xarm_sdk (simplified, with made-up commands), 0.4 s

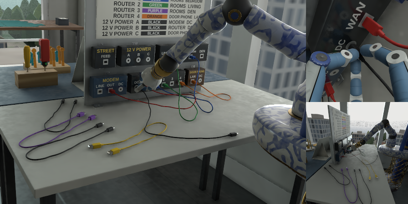R 639 390 885, 78 11 -61, -61 -10 -79, 8, tips 0 -5 142, 13 7 146, -16 7 147. Base. Camera -710 979 1315, 85 -41 -32, -41 -91 7
arm.set_servo_cartesian([639.5, 389.6, 884.7, -127.8, -0.6, -81.7])
arm.set_gripper_position(51)
arm.move_thumb(0.0, -5.2, 142.5)
arm.move_index(12.9, 6.8, 145.9)
arm.move_middle(-15.7, 6.5, 146.6)
base.move(0.0, 0.0, 0.0)

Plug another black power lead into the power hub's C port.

arm.set_servo_cartesian([587.8, 382.8, 916.3, -128.7, -0.3, -92.0])
arm.set_gripper_position(179)
arm.move_thumb(0.0, -22.5, 145.9)
arm.move_index(20.4, 11.3, 146.2)
arm.move_middle(-20.2, 11.6, 146.8)
base.move(-0.3, -0.1, 0.0)
